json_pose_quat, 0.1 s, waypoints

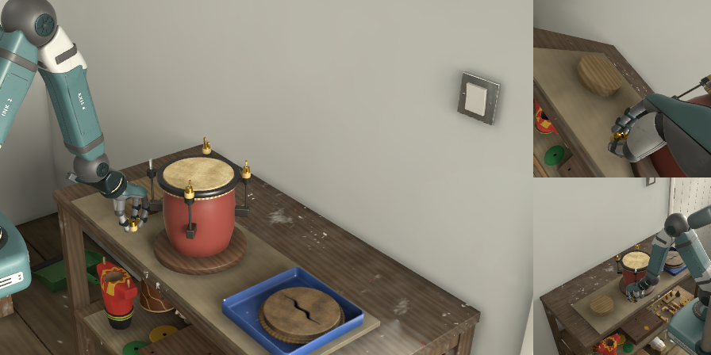R 461 105 57, 0 0 -100, 98 22 0, 12, tips 15 31 124, 24 56 126, 7 60 125. Base. Camera -288 -1314 1029, 56 68 -47, 78 -62 2
{"arm": {"position": [0.461, 0.105, 0.057], "rotation": [0.001, 0.625, 0.781, 0.000], "gripper": 0.012, "thumb": [0.015, 0.031, 0.124], "index": [0.024, 0.056, 0.126], "middle": [0.007, 0.060, 0.125]}, "base": [0.000, 0.000, 0.000]}

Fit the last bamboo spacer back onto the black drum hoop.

{"arm": {"position": [0.461, 0.105, 0.072], "rotation": [-0.001, 0.628, 0.778, 0.002], "gripper": 0.000, "thumb": [0.016, 0.039, 0.122], "index": [0.023, 0.053, 0.124], "middle": [0.007, 0.056, 0.124]}, "base": [0.001, 0.000, 0.000]}
